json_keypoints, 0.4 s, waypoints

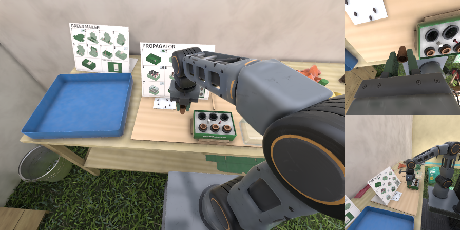R 372 151 123, 0 0 -100, -1 -100 0, 24. Base. Camera 13 171 553, 59 3 -81, 6 -100 0
{"arm": {"points": [371.7, 150.3, 243.4, 372.2, 173.0, 123.6, 371.6, 128.9, 123.3]}, "base": [0.0, 0.0, 0.000]}

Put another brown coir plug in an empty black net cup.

{"arm": {"points": [378.3, 69.8, 238.3, 378.7, 91.2, 118.2, 378.1, 48.0, 118.3]}}
